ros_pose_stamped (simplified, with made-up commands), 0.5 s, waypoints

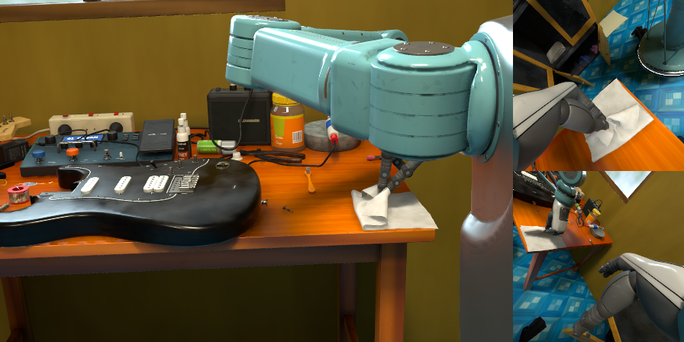R 520 -120 200, 0 0 -100, 91 42 0, 96, tips 15 -12 123, 21 106 124, 4 106 125. L 581 174 52, 0 42 -91, 0 91 42, 0, tips 15 -39 126, 16 -52 126, 6 -45 63. Camera -482 396 453, 94 0 -33, -1 -100 -4
right_pose: {position: {x: 0.5200, y: -0.1205, z: 0.1998}, orientation: {x: 0.537, y: 0.844, z: 0.000, w: 0.002}}
right_gripper: {position: 0.0960}
right_thumb: {thumb_x: 0.0150, thumb_y: -0.0120, thumb_z: 0.1231}
right_index: {index_x: 0.0212, index_y: 0.1056, index_z: 0.1243}
right_middle: {middle_x: 0.0040, middle_y: 0.1063, middle_z: 0.1253}
left_pose: {position: {x: 0.5806, y: 0.1743, z: 0.0522}, orientation: {x: -0.002, y: -0.977, z: -0.215, w: 0.000}}
left_gripper: {position: 0.0000}
left_thumb: {thumb_x: 0.0149, thumb_y: -0.0391, thumb_z: 0.1256}
left_index: {index_x: 0.0164, index_y: -0.0523, index_z: 0.1258}
left_middle: {middle_x: 0.0064, middle_y: -0.0453, middle_z: 0.0626}

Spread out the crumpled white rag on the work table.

right_pose: {position: {x: 0.5197, y: -0.1207, z: 0.2000}, orientation: {x: 0.540, y: 0.842, z: 0.000, w: 0.002}}
left_pose: {position: {x: 0.5803, y: 0.1483, z: 0.0244}, orientation: {x: -0.001, y: -0.966, z: -0.258, w: 0.001}}
left_gripper: {position: 0.0005}
left_thumb: {thumb_x: 0.0169, thumb_y: -0.0624, thumb_z: 0.1167}
left_index: {index_x: 0.0205, index_y: -0.0313, index_z: 0.1171}
left_middle: {middle_x: 0.0064, middle_y: -0.0445, middle_z: 0.0632}
